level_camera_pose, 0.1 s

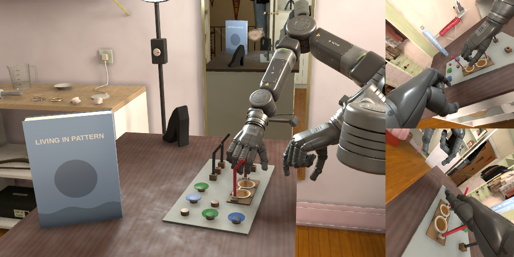R 133 496 1044, -24 95 -20, -30 -27 -92, 0, tips 64 96 80, 23 81 105, 5 84 111, -13 78 106, -32 69 91. L 243 426 893, -18 98 1, 98 18 -7, 30, tips 15 -16 125, 15 -78 126, 7 -44 74, -9 -40 66, -21 -39 59. Camera 541, -1 32 95, 100 3 0
R533624511476595480470473408000t500500500i500500500m500500500r500500500l500500500 L561606473482598501598518493030t500500500i500500500m500500500r500500500l500500500

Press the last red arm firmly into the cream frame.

R533629512476595480470473409000t499500500r500501500 L560607473482598501598518493030l501500499
